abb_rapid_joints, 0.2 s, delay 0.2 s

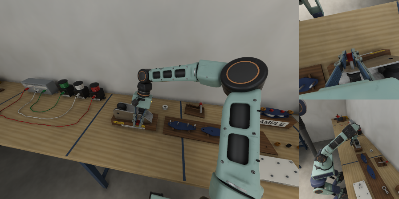R joints 14 50 68 96 -30 70 -123, 394 300 100, -28 15 -95, -1 99 16, 20. Torso joints 269. Base. Camera 2 152 616, 76 15 -63, 20 -98 0
MoveAbsJ [14.1,50.4,68.4,95.5,-29.7,69.9,-122.9], vmax, fine, tool0;
g_MoveTo 19.8;
Set_torso [269.2];
Set_base [0.0,0.0,0.0];

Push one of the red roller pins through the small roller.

MoveAbsJ [12.8,52.0,67.0,90.7,-31.0,71.7,-124.7], vmax, fine, tool0;
g_MoveTo 0.1;
Set_base [-0.2,0.0,0.0];
